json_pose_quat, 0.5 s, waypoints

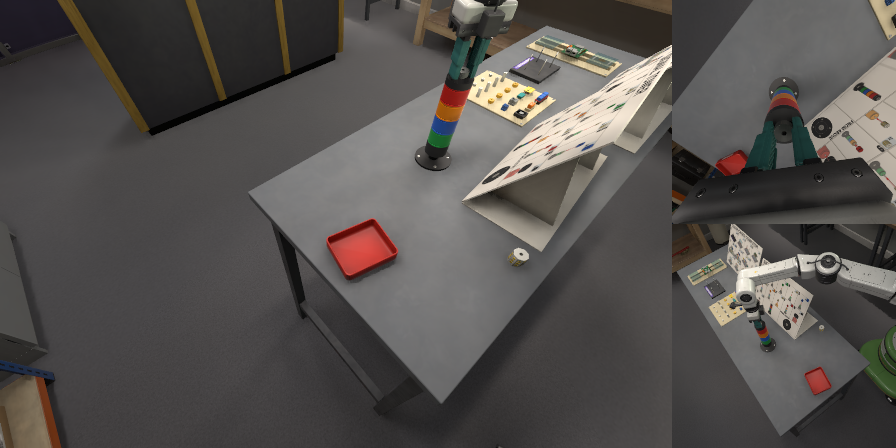R 845 -418 237, 0 0 -100, -46 -89 0, 24. Base. Head -36 54. Camera 502 152 545, 48 -34 -81, -59 -81 0
{"arm": {"position": [0.845, -0.418, 0.237], "rotation": [0.002, 0.972, -0.234, 0.000], "gripper": 0.024}, "base": [0.000, 0.000, 0.000], "head": [-0.627, 0.943]}

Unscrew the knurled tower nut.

{"arm": {"position": [0.845, -0.417, 0.239], "rotation": [0.001, 0.939, 0.344, 0.000], "gripper": 0.014}, "head": [-0.626, 0.943]}
